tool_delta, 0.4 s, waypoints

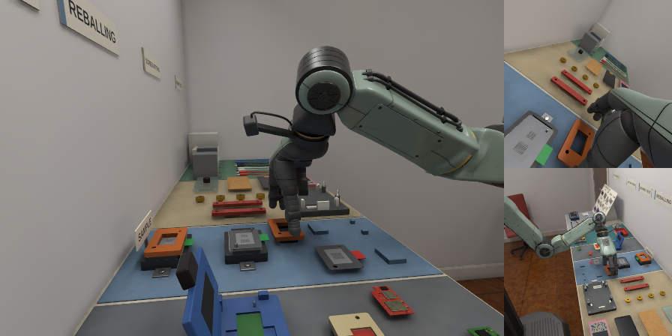R 61 187 487, -1 100 0, -11 0 99, 115, tips 19 -12 148, 30 126 149, 8 120 151, -13 48 80. Base. Camera 234, 0 20 98, 100 2 0

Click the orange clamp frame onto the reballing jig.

R500501508500500500493t500508501i500495501m501499499r500500500 B500500500
